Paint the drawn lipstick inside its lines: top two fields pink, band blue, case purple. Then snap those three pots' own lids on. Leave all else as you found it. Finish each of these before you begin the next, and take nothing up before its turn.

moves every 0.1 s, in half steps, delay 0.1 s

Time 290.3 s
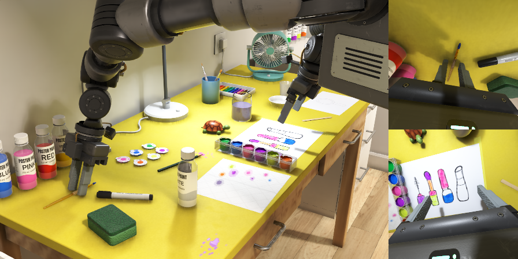C523 R570630581471594518553500585110e649560584 L430646495478594474576500435026e465544470

hold
hold
L500498500
L500498500500500500474
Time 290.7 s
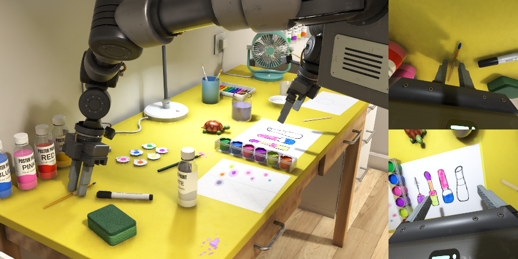C523 R570630581471594518553500585110e649560584 L430646495478594474576500435026e465544470

hold
hold
hold
hold
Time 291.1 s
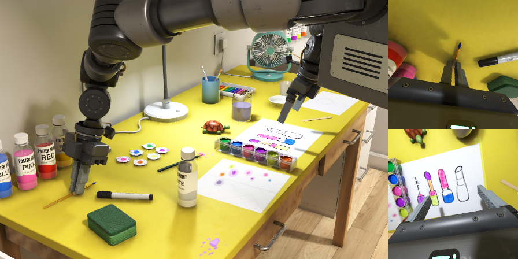C523 R570630581471594518553500585110e649560584 L430646495477594474576500435008e465543470

hold
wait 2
R500500500500500500460 L500474500
R500500500500500500460 L502448501
R500500500500500500460 L503422505
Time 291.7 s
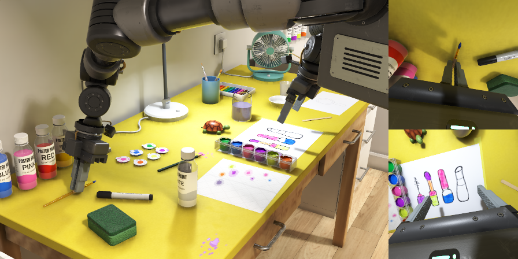C523 R570630581471594518553500585103e649560584 L430643495477594474576501435007e464543469

R501498498500500500460 L511416509500496497500
R495496496501500506460 L527430521500486490500
R491494495504500511460 L545456533502474481500e511470534
R486494492505502517471 L558478546503468477500e524480550
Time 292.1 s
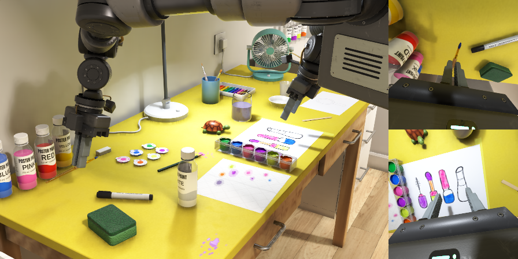C523 R570630580469593518553501585050e650560584 L434629498483595474580498439007e461532467

R482490491507502521500 L562486551503468477500e529488556
R479488488507502523500 L565490554503468477500e533494554
R478486485507502526500 L565490554503468477500
R478488485507502526500 L565490554504466475500
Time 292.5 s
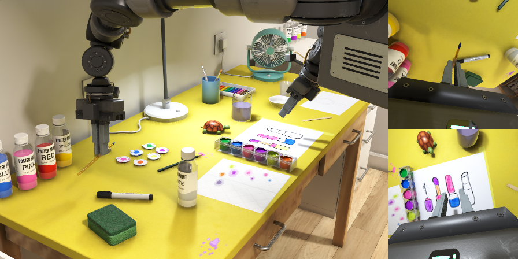C523 R566628578457587523553505584028e655563582 L446626508504597474590485458007e466529477

R480488487507502526500 L565490554504466475500e531506538
R479486488509502525500 L565490554504468475500e530500534
R480486487509502525500 L563488555505468478500e523500529
R480486487509502525500 L563488555505468478500e521506525
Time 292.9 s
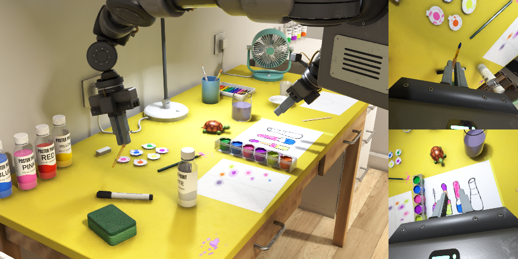C523 R562625576443577528554509584028e663569578 L459624519525595480593471478007e472530485

R481486485506502525500 L563488555504468475500e521508522
R480486487506502525500 L563488555504468475500e518512516
R480484487507502526500 L562488557504466475500e511512509
R480486487509502525500 L562488557504466475500e504512501
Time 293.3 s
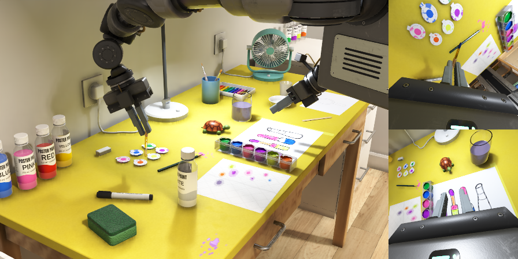C523 R558623573432566532553514584028e669574573 L471622530543590489590457498007e477532490

R480484487509504525500 L562486557504468475500e501510498
R480484487507502526500 L562486557505468478500e501518496
R480484487507502526500 L561486558505466478500
R482484488507502526500 L559486557506466477500
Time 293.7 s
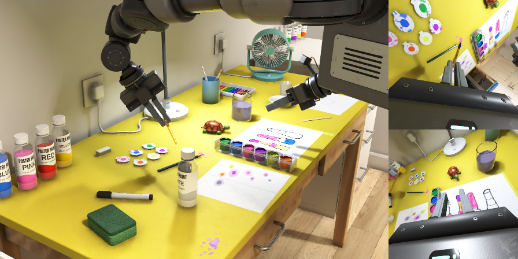C523 R554619570422551536551519584028e672583564 L485619542558581505579442518007e478536490

R480484487509504525500 L559486557504468475500
R480484487509504525500 L558486559504468475500
R482484488509504525500 L560486560503468477500
R484486488507502526500 L558486559505466478500
